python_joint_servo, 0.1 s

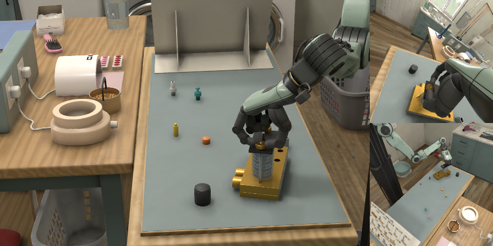R joints -48 25 87 -40 -109 78, 541 323 142, 1 -1 -100, 71 -71 1, 9, tips 24 35 129, 27 73 132, 8 54 75, -14 52 67. Torso joints 793. Base. Camera 1059 1447 808, -26 -86 -44, -95 31 -3
arm.servo_j([-0.838, 0.439, 1.521, -0.702, -1.907, 1.367])
arm.gripper.move(0.009)
arm.move_thumb(0.024, 0.035, 0.129)
arm.move_index(0.027, 0.073, 0.132)
arm.move_middle(0.008, 0.054, 0.075)
arm.move_ring(-0.014, 0.052, 0.067)
torso.move(0.793)
base.move(0.000, 0.000, 0.000)

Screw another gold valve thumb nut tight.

arm.servo_j([-0.836, 0.444, 1.512, -0.698, -1.904, 1.368])
arm.gripper.move(0.000)
arm.move_thumb(0.027, 0.049, 0.124)
arm.move_index(0.027, 0.056, 0.122)
arm.move_middle(0.008, 0.053, 0.076)
